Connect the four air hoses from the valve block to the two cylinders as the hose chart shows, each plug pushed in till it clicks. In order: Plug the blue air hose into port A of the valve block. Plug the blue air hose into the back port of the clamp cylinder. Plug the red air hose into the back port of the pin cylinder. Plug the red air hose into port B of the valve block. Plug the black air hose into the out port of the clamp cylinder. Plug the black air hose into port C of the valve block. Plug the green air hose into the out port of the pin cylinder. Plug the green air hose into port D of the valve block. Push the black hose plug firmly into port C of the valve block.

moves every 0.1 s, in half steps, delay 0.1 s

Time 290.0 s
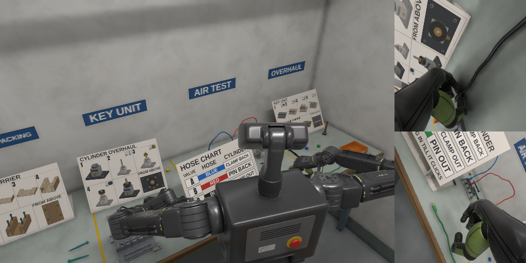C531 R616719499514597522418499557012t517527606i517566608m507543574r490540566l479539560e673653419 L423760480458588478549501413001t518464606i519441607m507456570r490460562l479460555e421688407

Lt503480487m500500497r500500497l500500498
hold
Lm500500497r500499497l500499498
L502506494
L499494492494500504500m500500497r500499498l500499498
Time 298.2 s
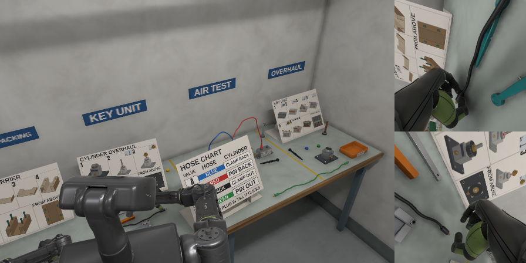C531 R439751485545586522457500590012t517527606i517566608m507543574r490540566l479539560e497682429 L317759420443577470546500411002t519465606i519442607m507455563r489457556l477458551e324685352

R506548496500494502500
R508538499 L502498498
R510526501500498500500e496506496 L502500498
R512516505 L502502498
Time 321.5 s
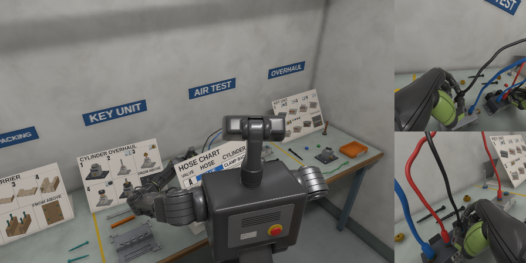C531 R551747578441564549551482584001t522536606i520558607m506545563r490543555l478542550e590718460 L490724548572560536538510408001t518465606i519443607m507455562r490457556l478459551e430695441

R507506491t499505498i500495498
R507504491t500499500i500501500
R507498491498502500500t500496500i500503500
R505484493t499494500i500505500
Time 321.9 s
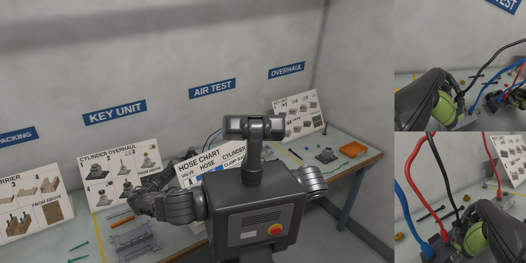C531 R552747577441565548551483585002t522535607i519559607m506545563r490543555l478542550e590719460 L490724548572560536538510408001t518465606i519443607m507455562r490457556l478459551e430695440

R500470498t498492501i499507500m500499505r500499502l500499501
R500470498t497495500m500499506r500499505l500499504
R500478498t497498500m500500506r500498508l501497507
R502488498t497500499m500500506r500498506l501499504
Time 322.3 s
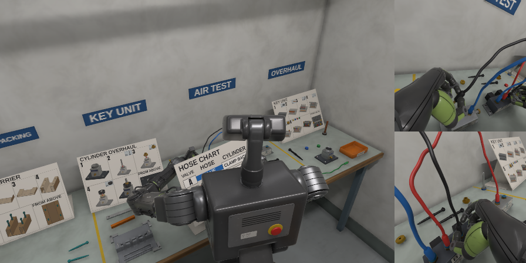C531 R552743577441565549551483584012t520528607i518566607m506544568r490542558l478541553e591719459 L490724548572560536538510408001t518465606i519443607m507455562r490457556l478459551e430695440

Rt498500500m500499505r500500502
Rm500499504r500500502l500500502
Ri499500500r500500502l500500502
Rr500500502
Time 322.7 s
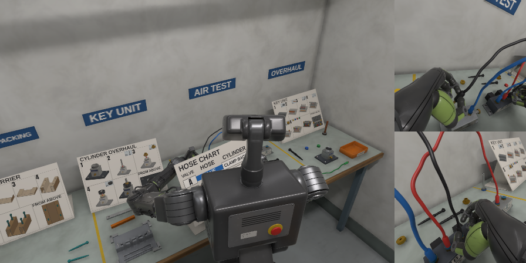C531 R552742577441565549551483584012t518528606i518566607m506543573r490541563l478540557e591719459 L490724548572560536538510408001t518465606i519443607m507455562r490457556l478459551e430695440

Rr500500502l500500502e517492510
R500498498r500499501e534484517
R500498498l501500501e538480519 Lt500491496i502509495
Rr500499501l501499501e534480519
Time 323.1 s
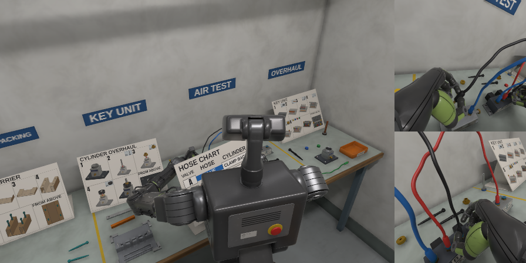C531 R552742577441565549551483584012t517528607i517566607m506543574r490540566l478540559e597716462 L490724548572560536538510408001t518465606i519443607m507455562r490457556l478459551e430695440

Re534478519
Re526480518
hold
hold
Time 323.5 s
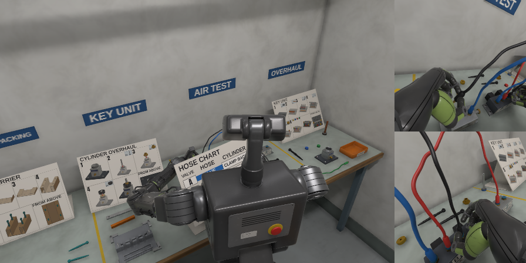C531 R552742577441564549551483584012t517528607i517566607m506543574r490540566l479539560e602714464 L490724548572560536538510408001t517465606i519443607m507455562r490457556l478459551e430695440

hold
hold
R496492502
R494488505
R496488502
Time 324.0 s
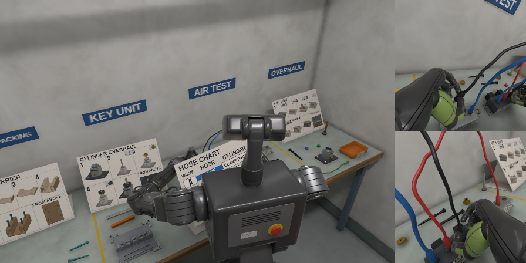C531 R551741578441564549551483584012t517528607i517566607m506543574r490540566l479539560e602713464 L490724548572560536538510408001t517465606i519443607m507455562r490457556l478459551e430695440

R500494500
hold
R500498498
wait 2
Rt500505500i500495501
hold
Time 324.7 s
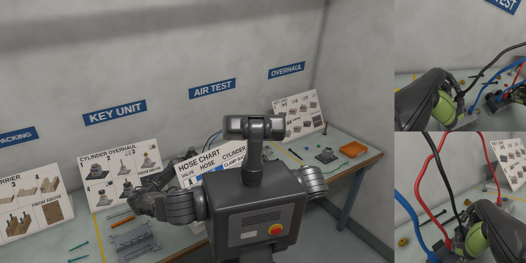C531 R551740578441565549551483584012t517528607i517566607m506543574r490540566l479539560e602713465 L490724548572560536538510408001t517465606i519443607m507455562r490457556l478459551e430695440

Ri501495500
Ri501494500
Rt500501500i501494500
Rt500501500i500495500
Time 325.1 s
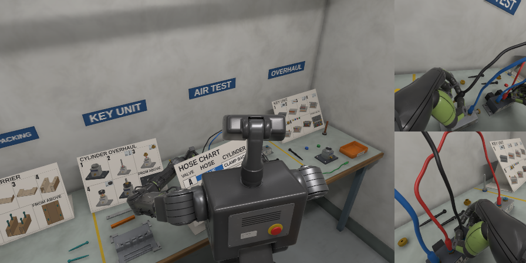C531 R551740578441565549551483584004t517533607i518561608m506543574r490540566l479539560e602713465 L490724548572560536538510408001t517465606i519443607m507455562r490457556l478459551e430695440

Rt500503500i500494500
Rt500503500i501494500
Rt500500499i501494499
Rt500500499i501498498
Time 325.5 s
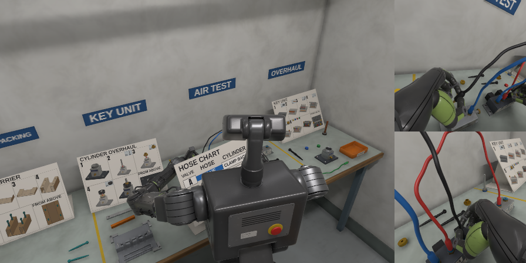C531 R551740578441564549551483584000t518534607i519555609m507543574r490540566l479539560e602712465 L490724548572560536538510408001t517465606i519443607m507455562r490457556l478459551e430695440

Rt500507496i501492495m500500499r500500498l500500499
Rt501515492i503486490m500500497r500500497l501500497
Rt503522487i505480485
Rt503523485i505480484m500500497r500500497l501501497
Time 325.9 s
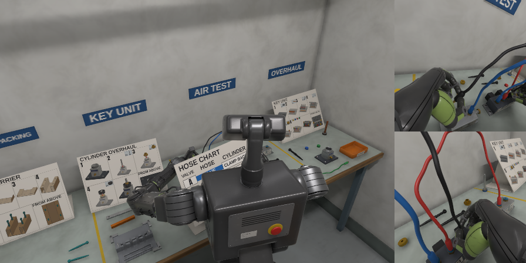C531 R551740578441565549551483584000t518536606i519552608m507543572r490540564l479539558e602712465 L490724548572560536538510408001t517465606i519443607m507455562r490457556l478459551e430695440

Rm500500497r500500497l501500497
Ri505481485m500500497
Rm500500497r500500497l500500498
Rt503522486i505480485m500500497l500500498
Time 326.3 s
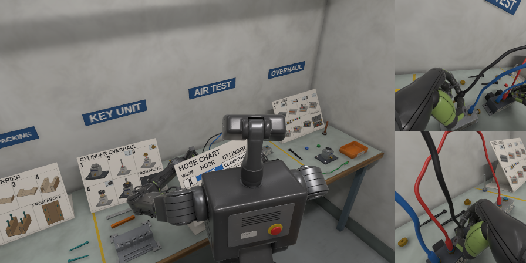C531 R551740578441565549551483584000t518537606i519552607m507543568r490540561l479539555e602712465 L490724548572560536538510408001t517465606i519443607m507455562r490457556l478459551e430695440

Rm500500497r500501497l500500498
Rm500500497l500501498
Rt503522485r500501498
Ri505479484m500501498r500501498l500501499
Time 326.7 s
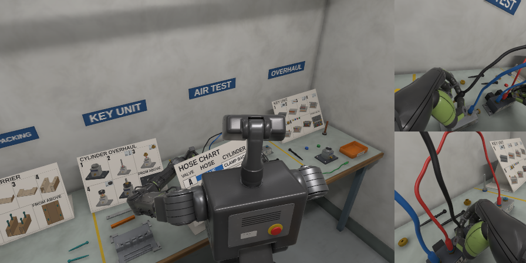C531 R551740578441565549551483584000t518537606i519551607m507544564r490541557l479540552e602712465 L490724548572560536538510408001t517465606i519443607m507455562r490457556l478459551e430695440

Ri505480484r500501499
Rt501516490i503486489m500500502r500500501l500500501
Rt500505497i500500497m500500504r500500504l501498503
R500498498t500496501i499510500m499500507r500499508l500499505
Rt499494502i498511500m499500506
Rt499492503i498510501l500500503
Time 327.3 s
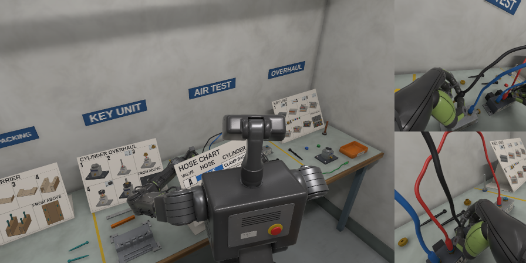C531 R551740578441565549551483584000t518537605i519555607m507544567r490540561l479539555e602712465 L490724548572560536538510408001t517465606i519443607m507455562r490457556l478459551e430695440

Rt499493501i499504500m500500502r500500502
Rt500498499m500500502l500500502
Rt500501499i500498500m500500502l500500502
Rm500500502
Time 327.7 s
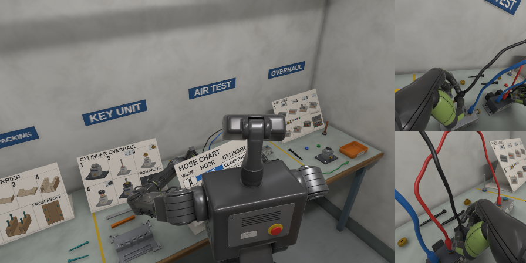C531 R551741578441565549551483584010t517529607i518564607m506544572r490540566l479539558e602713465 L490724548572560536538510408001t517465606i519443607m507455562r490457556l478459551e430695440

R498496500m500500502
R496496500t500501500
R496496500
R498498500
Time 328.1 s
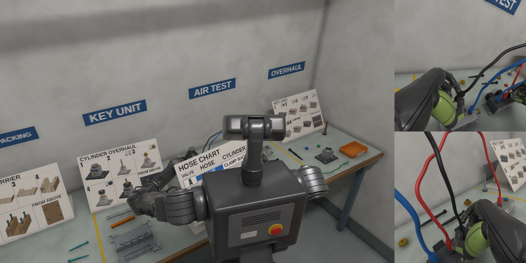C531 R551740578441564549551483584007t517531607i518563608m506543574r490540566l478539559e601712466 L490724548572560536538510408001t517465606i519443607m507455562r490457556l478459551e430695440

hold
hold
hold
hold
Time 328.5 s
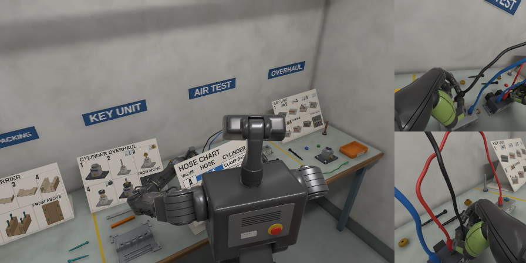C531 R550740579441565549551483584007t517532607i518563608m506543574r490540566l478539559e601712466 L490724548572560536538510408001t517465606i519443607m507455562r490457556l478459551e430695440

Rt500504500i501495500
hold
Ri501495500
Rt500502500i500495500
Rt500502500i500495500
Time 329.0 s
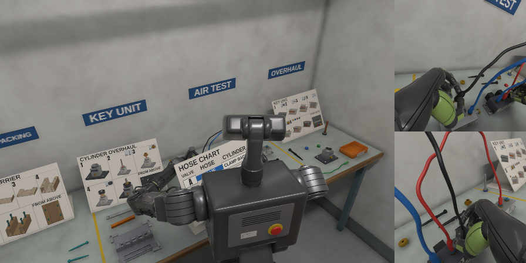C531 R550740579441565549551483584001t518535607i519558608m506544574r490540566l478539559e601712466 L490724548572560536538510408001t517465606i519443607m507455562r490457556l478459551e430695440

Rt500497500i500495500
Ri501495499
Ri501494499
hold
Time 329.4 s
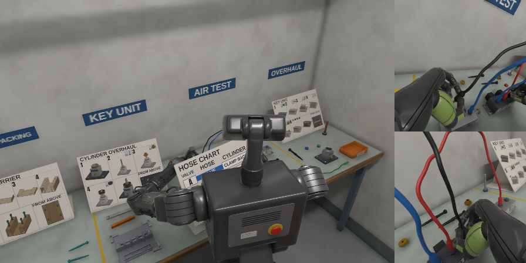C531 R550740579441565549551483584000t517533607i519553608m506544574r490540566l478539559e601712466 L490724548572560536538510408001t517465606i519443607m507455562r490457556l478459551e430695440

Ri501495498
Rt501510496i502492495m500500499r500500499l501500499
Rt502518490i503485488m500500497r500500497l501500497
Rt503524485i505481483
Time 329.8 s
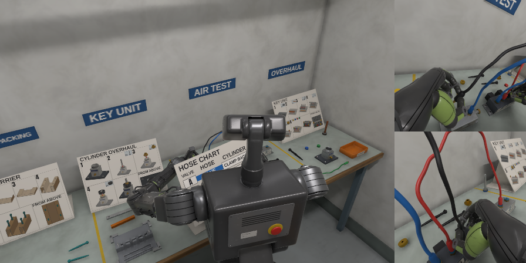C531 R550740579441565549551483584000t518534606i519550608m506544574r490540565l479539559e601712466 L490724548572560536538510408001t517465606i519443607m507455562r490457556l478459551e430695440

Rt502520488i504483487m500500497r500500497
Rt502515493i503487492m500500497r500500497l501501497
Rt502516492i503486491m500500497
Rt502518490i504483488m500500497r500500497
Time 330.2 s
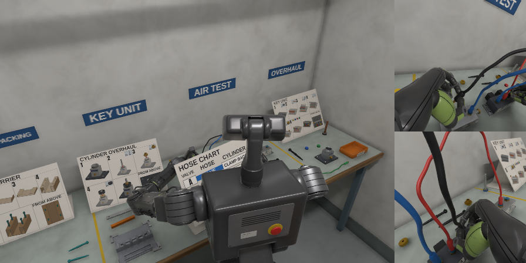C531 R550741579441565549551483584000t518535605i519550607m506544570r491540562l479539556e601712466 L490724548572560536538510408001t517465606i519443607m507455562r490457556l478459551e430695440

Rt503521487i505481485m500500497r500500497l500500498 Lt502491496i501509494
Rt503523486i505480484m500500497l500500498
Rm500500497r499501498
Rm500500497r499501498l500501499
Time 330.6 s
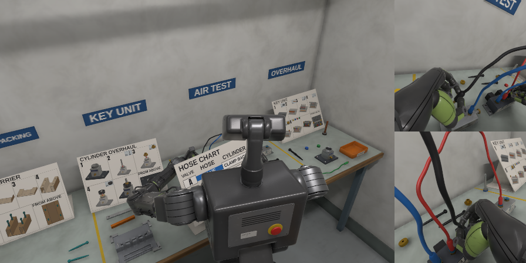C531 R550741579441565549551483584000t518536606i519550607m506544566r491540559l479540553e601712466 L490724548572560536538510408001t518465606i519443607m507455562r490457556l478459551e430695440

R502496498l500501499
Rm500501498r500501499
Rl500501499
Rr500502499
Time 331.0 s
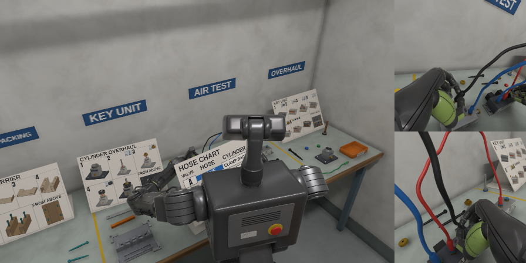C531 R550740579441565549551483584000t518536606i519550607m506544563r490541557l479541552e601712466 L490724548572560536538510408001t518465606i519443607m507455562r490457556l478459551e430695440

hold
hold
R502498498
R504504500
R504510500
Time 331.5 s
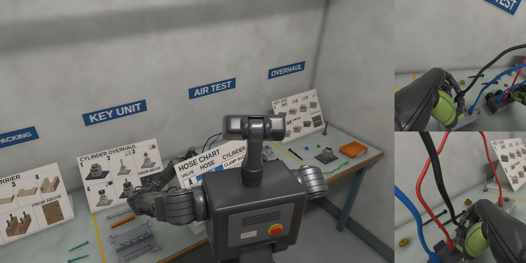C531 R550741579441564549551483584000t518536605i519550607m506545563r490543556l478542551e601712466 L490724548572560536538510408001t518465606i519443607m507455562r490457556l478459551e430695440

R504516498
R504520498
R504522496498500498500
R504524496
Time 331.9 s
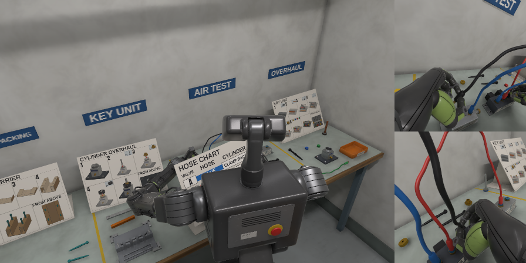C531 R550741579441564549551482584000t518536604i520550606m506545563r490543556l478542551e600712466 L490724548572560536538510408001t518465606i519443607m507455562r490457556l478459551e430695440

R506524495t502521488i504481487
R506524495t502518491i504483490
R506526495t501516493i503486492m500500501
Rt501513495i502488494m500500502r500500501l500500501
R506528495t501510497i502491496m500499503r500500502l500499502
Rt500509498i501491497m500499503r500499503
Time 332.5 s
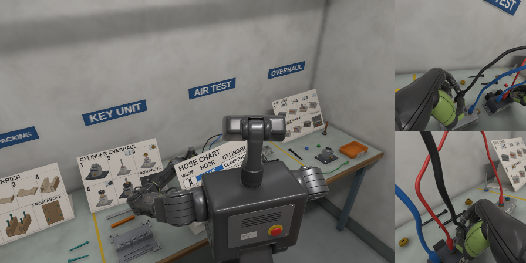C531 R550741579441564549551482584000t518536604i520550605m506545563r490543556l478542551e600712466 L490724548572560536538510408001t518465606i519443607m507455562r490457556l478459551e430695441

Rt500509497l501499502
Rt501510497i502490496m500500502
Rt500511496
Ri501489495
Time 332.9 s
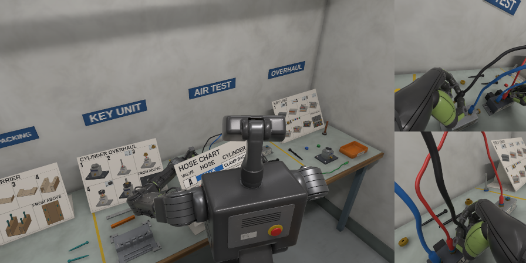C531 R550742579441564549551482584000t518536604i520551606m506544567r490542559l479540554e600712466 L490724548572560536538510408001t518465606i519443607m507455562r490457556l478459551e430695441

R507528493t501512495i502488494
Rt501513495
Rm500500499
Rt501514494i502487493
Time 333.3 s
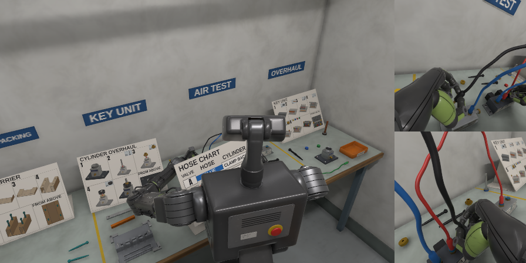C531 R550742579441564549551482584000t518536604i520551606m506544567r490542559l479541554e600712466 L490724548572560536538510408001t518465606i519443607m507455562r490457556l478459551e430695441

hold
Rt501515493i502486492r500500499
Rl500500499
R508528495t501516493i503485492m500500499
Ri503485491r500501499
Rt501517492i503484491
Rm500501499
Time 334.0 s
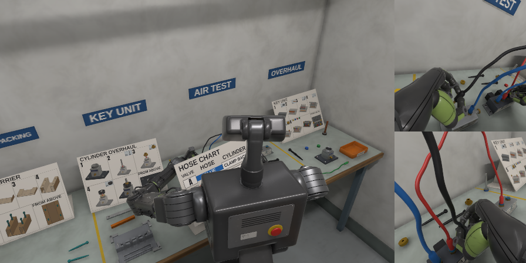C531 R550742579441564549551482584000t518536604i520550605m507544565r490542558l478540553e599712466 L490724548572560536538510408001t518465606i519443607m507455562r490457556l478459551e430695441

R507530493t502518491i504483490l500501499 Lt500491496
R507534493
Rt502519490i504483489m500500499r499500499
R507534493i504482489
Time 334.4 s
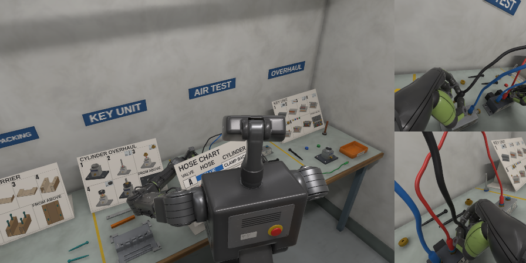C531 R550742579441564549551482584000t519536604i520550605m507545565r490542558l478541552e599712466 L490724548572560536538510408001t517465606i519443607m507455562r490457556l478459551e430695441

R507536493t502520490
Ri504481489
Ri504481488m500500499r500501499
R507538493t502521489l500500499
hold
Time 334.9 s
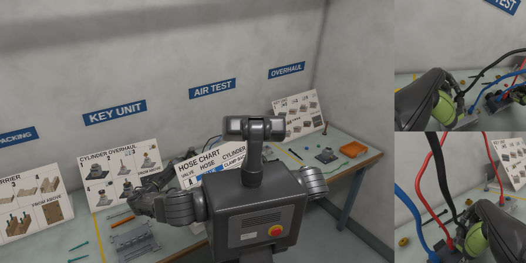C531 R550742579441563549551482584000t519537603i520550604m507545563r490543557l478542552e599712466 L490724548572560536538510408001t517465606i519443607m507455562r490457556l478459551e430695441

hold
Rr500500499
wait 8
R504512498498500500500t502519491i504482490
R506522495498502498500t501511496i502492496m500499503r500498502l501499503
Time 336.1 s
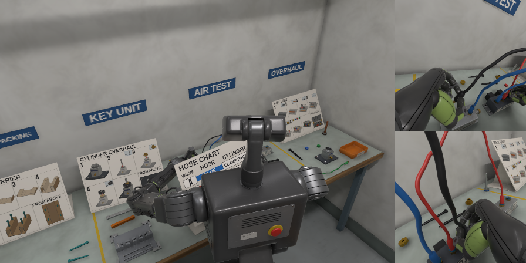C531 R550742579441564549551482584000t519537603i520550604m507545563r490543556l478541551e599712466 L490724548572560536538510408001t517465606i519443607m507455562r490457556l478459551e430695441

R504524496498502498500t500499501i499506501m500498507r500498507
R503522494t499493504i498514503m500499510l501498507
R504520496t499491505i498515504l500499504
Rt498491505i498513503r500500502
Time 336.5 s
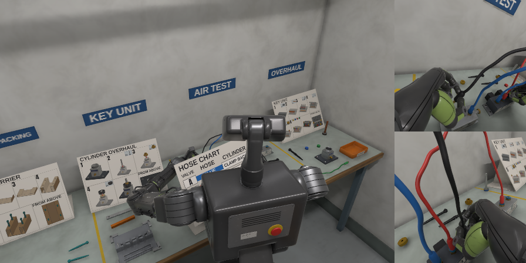C531 R550743579441565549551482584000t519535604i519556606m507543570r490541561l478540554e599713466 L490724548572560536538510408001t517465606i519443607m507455562r490457556l478459551e430695441

Rt499497500i499504500m499501502r500500502l500500502
Rt500500499i500499500r500500502
Rt500502498r500500502
Rr500500502l501500501
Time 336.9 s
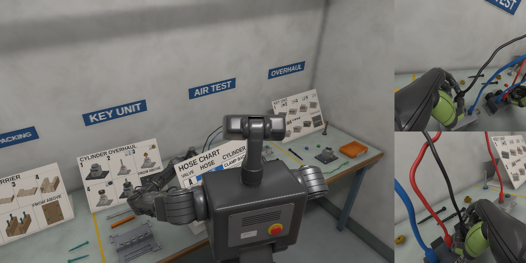C531 R550745579442565549551483584012t517528607i517566608m506544574r490541565l478539558e598713465 L490724548572560536538510408001t517465606i519443607m507455562r490457556l478459551e430695440

Rl501500501
hold
R500498498
R498500498
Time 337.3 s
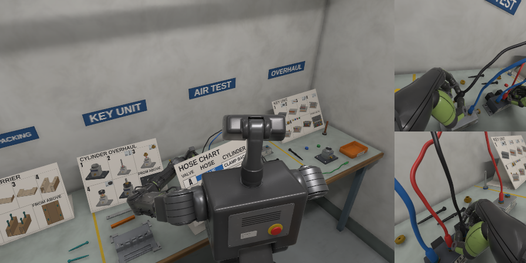C531 R550745579442565549551483584010t518530606i518565608m506544574r490541566l479539559e598713465 L490724548572560536538510408001t517465606i519443607m507455562r490457556l478459551e430695440

hold
hold
hold
hold
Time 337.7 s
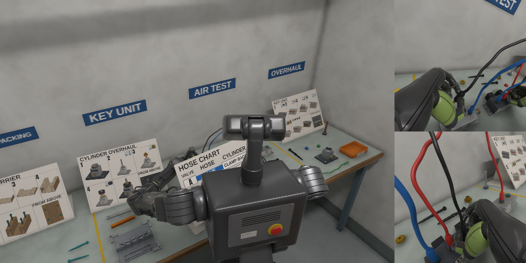C531 R550745579442565549551483584010t517530606i518565608m506544574r490541566l479539559e598713466 L490724548572560536538510408001t517465606i519443607m507455562r490457556l478459551e430695440

R501494494
R503492492
hold
hold
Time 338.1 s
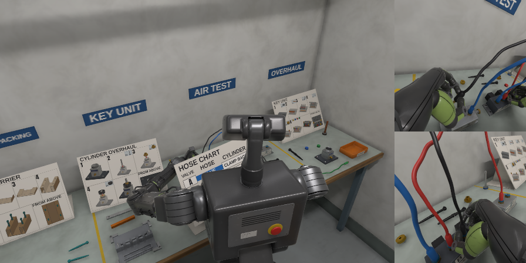C531 R550745578442565549551483584010t517530606i518565608m506544574r490541566l479539559e599714465 L490724548572560536538510408001t517465606i519443607m507455562r490457556l478459551e430695440

hold
Rt500504500i501495500
hold
Ri500494500
Rt500502500i500494500
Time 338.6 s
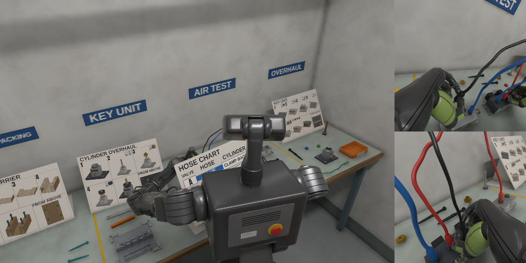C531 R550745578442565549551483584005t518533606i518561608m506544574r490541566l479539559e599713465 L490724548572560536538510408001t517465606i519443607m507455562r490457556l478459551e430695440

Ri500494500
Rt500498500i500499499
Rt501506496i502492494m500500499r500500498l500500499
Rt502515491i504485489m500500497r500500497l500500497
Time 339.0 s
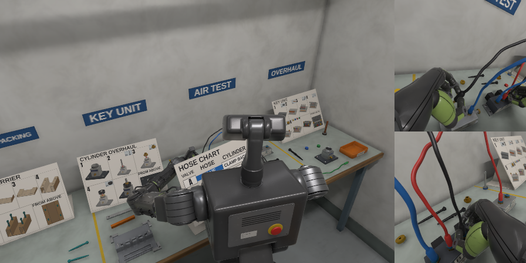C531 R550745579442565549551483584003t518533606i518558608m506544574r490541566l479539559e599713465 L490724548572560536538510408001t517465606i519443607m507455562r490457556l478459551e430695440

Rt503520487i505480485
Rt502518489i504481487m500500497r500500497
Rt502519489i505480487m500500497r500500497l501501498
Rm500500497l501501498
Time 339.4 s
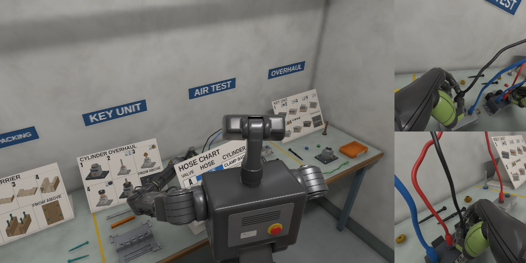C531 R550745579442565549551483584000t519536604i519556607m506544570r490541562l479539556e599713465 L490724548572560536538510408001t517465606i519443607m507455562r490457556l478459551e430695440

Ri504480487m500500497r500500497l501501498
Rm500500497l500500498
hold
Rt502519488m500500497r500501497l500500498
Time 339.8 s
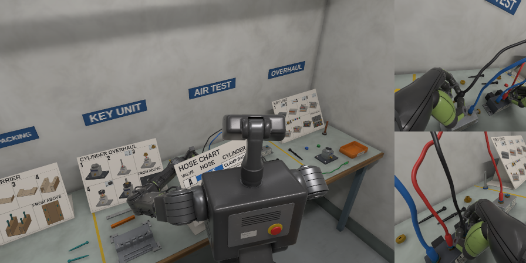C531 R550745579442565549551483584000t519536605i519556607m506544566r490541559l479540554e599713465 L490724548572560536538510408001t517465606i519443607m507455562r490457556l478459551e430695440

hold
Rm500500497l500501498
hold
R502494498i504480486m500501498r500501499l500501499
R502492498
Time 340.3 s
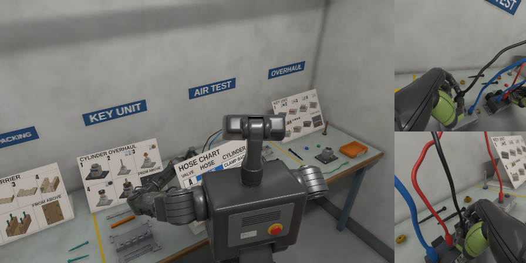C531 R550745578442565549551483584000t519536605i519556608m506544563r490542557l478541551e599713465 L490724548572560536538510408001t517465606i519443607m507455562r490457556l478459551e430695440

R502488498
R502486498
R502486498
R502484498
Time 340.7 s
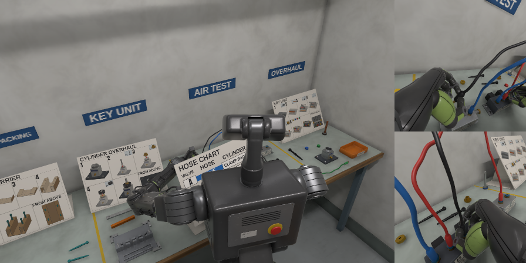C531 R550744579442565548551483584000t518536605i519556608m506545562r490542556l478541551e599713465 L490724548572560536538510408001t517465606i519443607m507455562r490457556l478459551e430695440

hold
hold
hold
hold
hold
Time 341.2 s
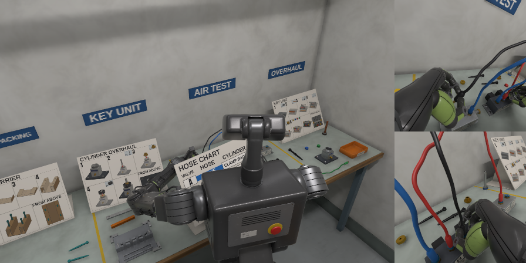C531 R550744579442565549551483584000t518536606i519556608m506545562r490542556l478541551e599713465 L490724548572560536538510408001t517465606i519443607m507455562r490457556l478459551e430695440

hold
R500496496
hold
hold
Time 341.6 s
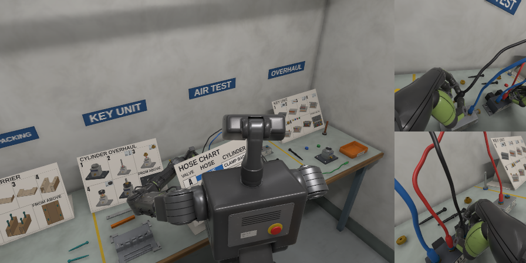C531 R550744579441564549551483584000t518536605i519556608m506545562r490542556l478541551e599713465 L490724548572560536538510408001t517465606i519443607m507455562r490457556l478459551e430695440

hold
R500496498500500500500
hold
hold
